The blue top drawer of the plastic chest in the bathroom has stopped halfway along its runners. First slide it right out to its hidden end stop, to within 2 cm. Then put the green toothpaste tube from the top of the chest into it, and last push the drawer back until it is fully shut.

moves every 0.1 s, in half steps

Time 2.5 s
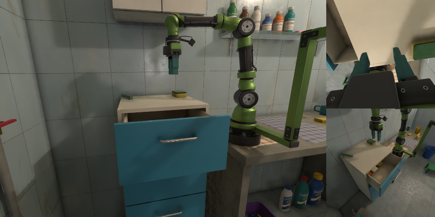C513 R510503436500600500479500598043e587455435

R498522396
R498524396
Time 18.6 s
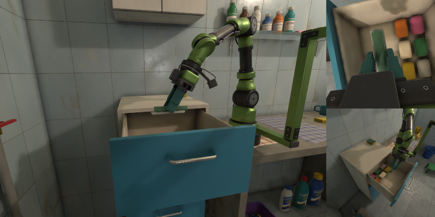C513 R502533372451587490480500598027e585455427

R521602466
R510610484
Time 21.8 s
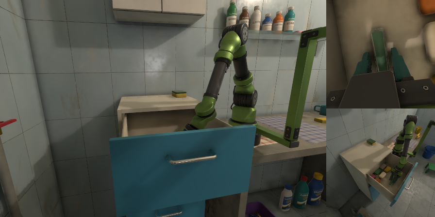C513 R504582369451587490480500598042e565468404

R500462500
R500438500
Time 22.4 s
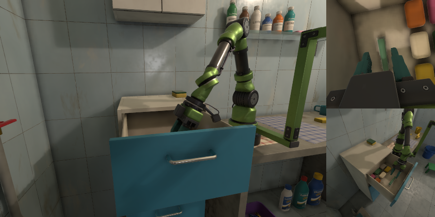C513 R505558369451587490480500598042e574459419

R502392496504500486500
R507396486505498478500
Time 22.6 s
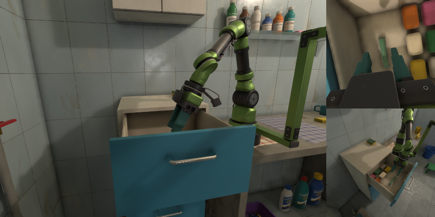C513 R505544368457590492481500598042e577458423

R514410464507498471500
R522442431507500468500
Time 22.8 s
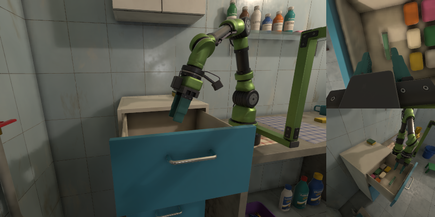C513 R507535363468594493480500598042e577458423

R527474403507500465500
R528494394507500468500
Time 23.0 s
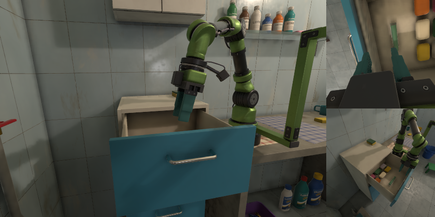C513 R510533353480598496480500598042e570461417

R529502396507500471500
R526504404506500474500
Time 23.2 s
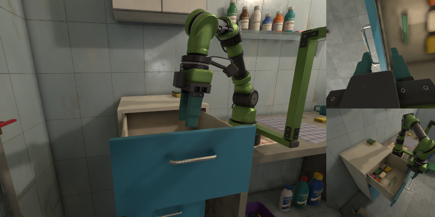C513 R513533342490600498480500598042e563466409

R520508419505500478500
R516520439503500485500
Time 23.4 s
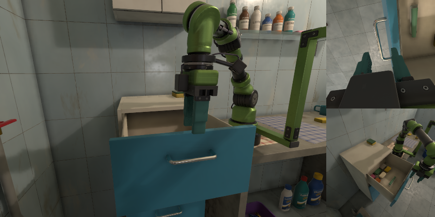C513 R515534334498600500480499598042e559473401

R510532460501500492500
R504544483
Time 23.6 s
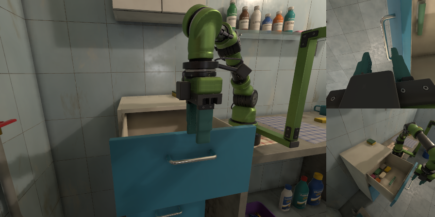C513 R516538330500600501480499598042e557477397

R498544504
R496532520
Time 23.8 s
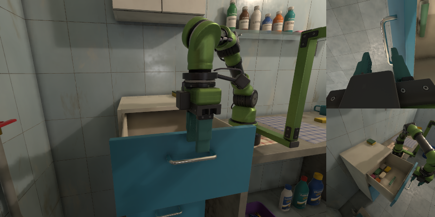C513 R516543331500600501480499598042e556477397

R492516531
R493506538
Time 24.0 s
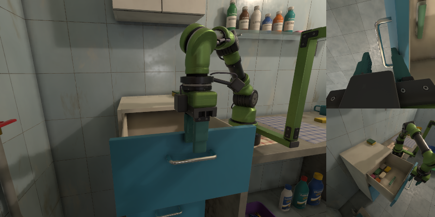C513 R515544335500600500480500598041e556476399

R491500547
R486500570e503472550
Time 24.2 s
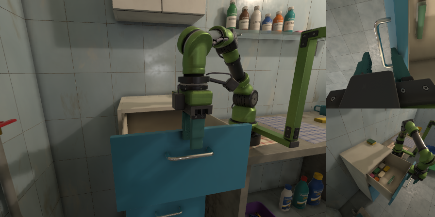C513 R514544340500600500479500598041e557474402

R483500588
R480500606
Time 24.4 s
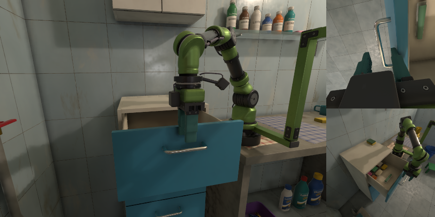C513 R512544349500600499479501598041e557470409

R477500615
R478500619
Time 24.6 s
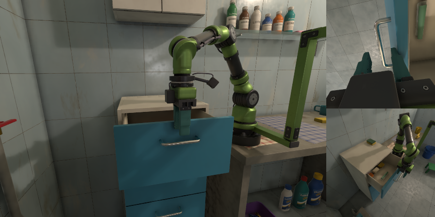C513 R510544361500600499479501598041e560466415

R478498619
R478498619
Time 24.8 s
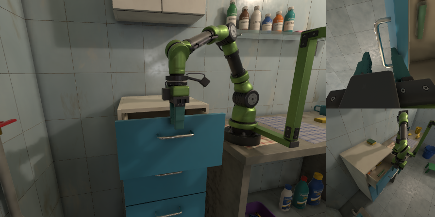C513 R508544370500600499479501598041e562463421

R478498613
R479498605
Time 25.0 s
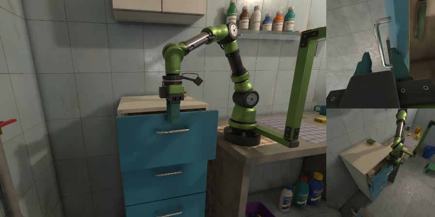C513 R505544384500600499479501598041e565462425

R483498588
R488498566
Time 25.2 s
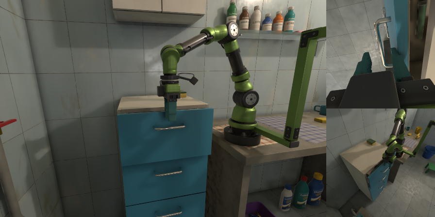C513 R503544392500600499479501598041e567460428

R493498541
R497498518
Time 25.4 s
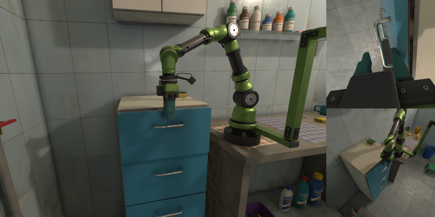C513 R503544395500600500480500598042e568460429

R500498506
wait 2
R500500503
R500500506
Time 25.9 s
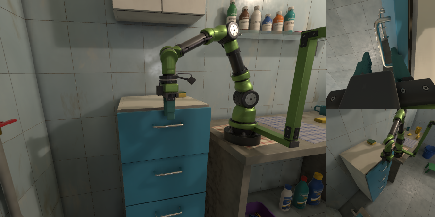C513 R503544395500600500479500598041e568460430

R498500510
R498498513
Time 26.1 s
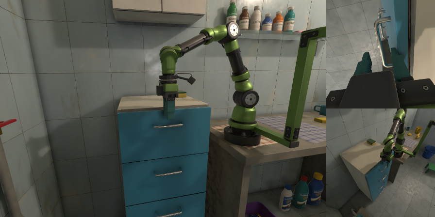C513 R503544396500600500479500598041e568460430

R498498513
R498500513
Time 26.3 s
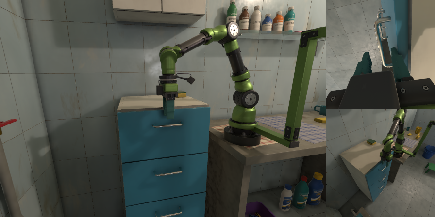C513 R502544397500600500479500598041e568460430

R498500513
R496500517
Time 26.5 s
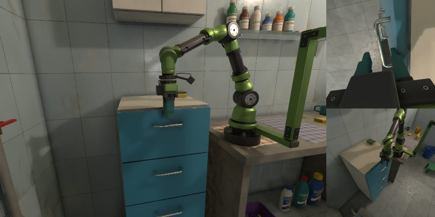C513 R502544397500600499479501598040e568460430

R500500500500500500500
hold
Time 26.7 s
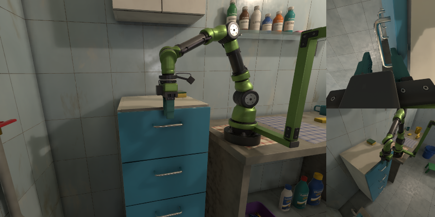C513 R503544397500600499479501598041e568460430

hold
hold
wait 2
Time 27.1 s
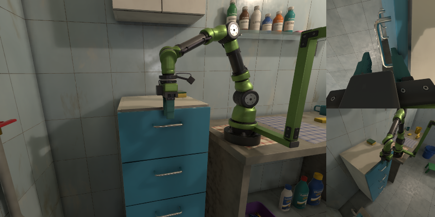C513 R503544397500600499479501598041e568460430

R502496490503500500500
R505488478
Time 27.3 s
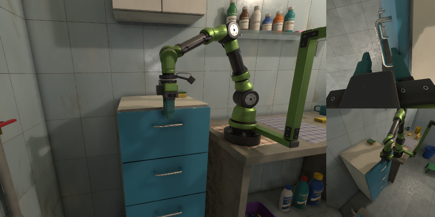C513 R503543396500600500479500598042e568460430

R509470458
R510452450
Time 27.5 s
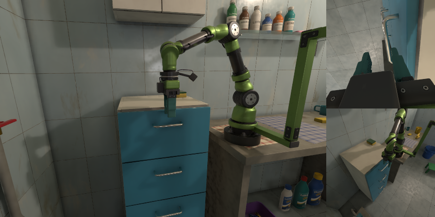C513 R504539391500600500479500598042e568460429

R508438451
R509436458
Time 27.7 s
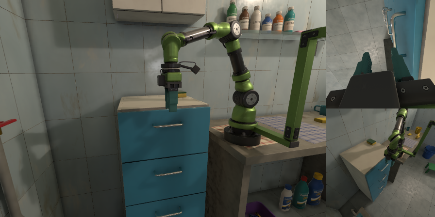C513 R505532386500600500479500598042e569460427

R505450469
R503466482
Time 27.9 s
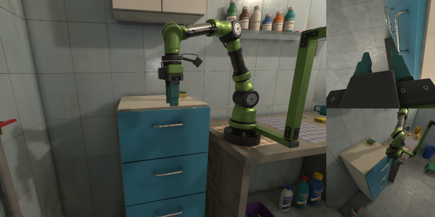C513 R505527383500600500479500598042e569460426

R502484490
hold
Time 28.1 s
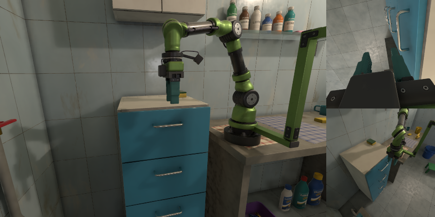C513 R506526382500600500479500598042e569460426

hold
hold
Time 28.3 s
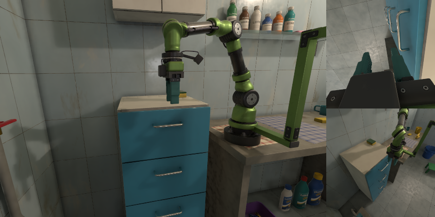C513 R506526382500600500479500598042e569460426

hold
hold
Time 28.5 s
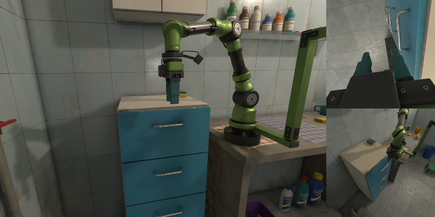C513 R506526382500600500479500598042e569460426

hold
hold
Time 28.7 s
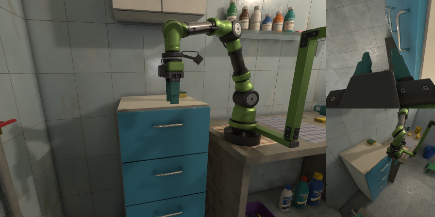C513 R506526382500600500479500598042e569460426

hold
hold
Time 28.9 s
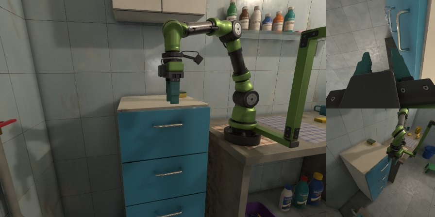C513 R506526382500600500479500598042e569460426

done
